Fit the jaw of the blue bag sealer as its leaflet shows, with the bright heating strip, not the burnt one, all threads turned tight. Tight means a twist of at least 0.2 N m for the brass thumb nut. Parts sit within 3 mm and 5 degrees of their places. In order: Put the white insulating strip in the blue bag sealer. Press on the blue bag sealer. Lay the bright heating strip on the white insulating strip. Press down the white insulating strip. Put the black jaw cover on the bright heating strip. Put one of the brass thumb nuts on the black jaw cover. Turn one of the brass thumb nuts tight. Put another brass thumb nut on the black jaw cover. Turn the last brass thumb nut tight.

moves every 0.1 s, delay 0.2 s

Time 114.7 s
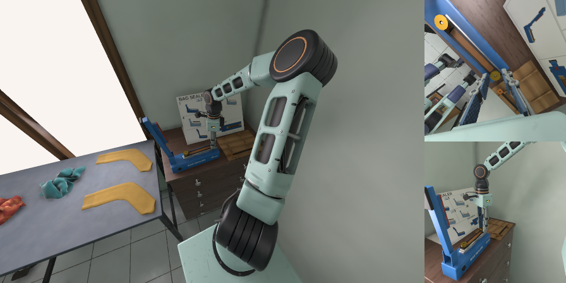C546 R500641386500600500507500600036e543523326

R505459471
R505465465
R505474470
R504483479
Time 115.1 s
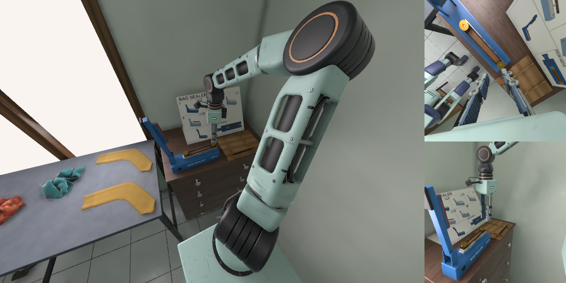C546 R501623379500600501507499600036e542513312

R502492489
hold
hold
hold
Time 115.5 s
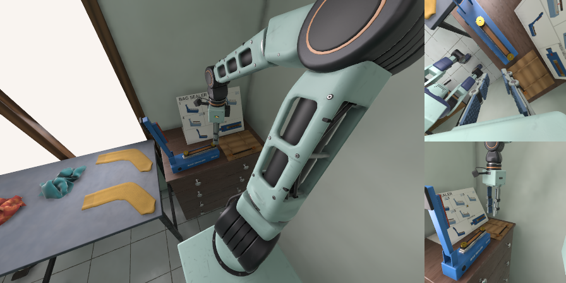C546 R503615369500600501507499600036e539506299

R500500500
hold
hold
hold
